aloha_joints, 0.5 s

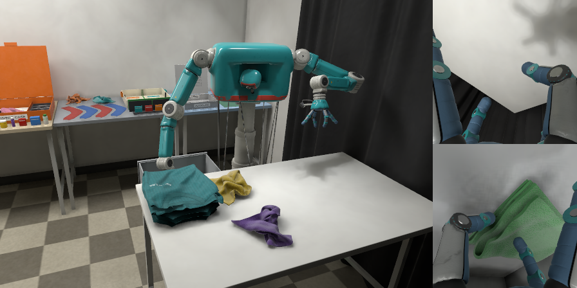R joints 8 33 -49 32 98 -42 -139, 195 -417 650, -7 34 -94, -21 91 35, 38, tips 0 -26 124, 96 0 108, 0 26 123, -96 0 108. L joints 29 67 -40 140 51 -91 75, 352 291 1098, 34 1 -94, -93 -12 -34, 60, tips 0 37 123, 95 0 110, 0 -37 123, -95 0 110. Torso joints 655. Base. Camera 1773 -472 1615, -91 15 -39, 15 99 3
[0.512, 1.164, -0.703, 2.444, 0.893, -1.586, 1.317, 0.48, 0.000, 0.037, 0.123, 0.095, 0.000, 0.110, 0.000, -0.037, 0.123, -0.095, 0.000, 0.110, 0.145, 0.580, -0.852, 0.565, 1.708, -0.732, -2.418, 0.30, 0.000, -0.026, 0.124, 0.096, 0.000, 0.108, 0.000, 0.026, 0.123, -0.096, 0.000, 0.108, 0.655, 0.000, 0.000, 0.000]

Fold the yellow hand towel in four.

[0.512, 1.164, -0.703, 2.444, 0.892, -1.586, 1.318, 0.48, 0.000, 0.037, 0.123, 0.097, 0.000, 0.108, 0.000, -0.037, 0.123, -0.097, 0.000, 0.109, 0.100, 0.737, -0.958, 0.833, 1.509, -0.602, -2.050, 0.31, 0.000, -0.027, 0.123, 0.097, 0.000, 0.108, 0.000, 0.026, 0.123, -0.096, 0.000, 0.108, 0.655, 0.000, 0.000, 0.000]
